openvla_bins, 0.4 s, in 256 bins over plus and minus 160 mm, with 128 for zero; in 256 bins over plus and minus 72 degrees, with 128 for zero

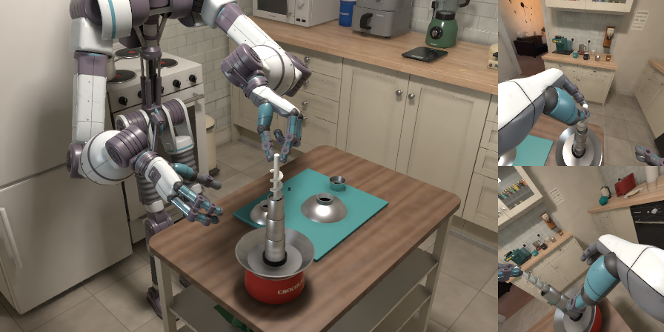R -81 75 1149, 89 37 26, 5 49 -87, 100, tips 21 -3 153, 30 118 155, 6 118 155. L 64 -28 1147, -10 99 -12, -95 -6 31, 0, tips 29 -49 153, 32 -77 157, 9 -54 93. Base. Camera 929, -1 -87 -49

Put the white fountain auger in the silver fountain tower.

128 128 128 128 128 128 214 128 128 128 128 128 128 128 128 128 128 143 137 128 128 128 0 128 128 128 128 128 128 128 128 128 128 128 128
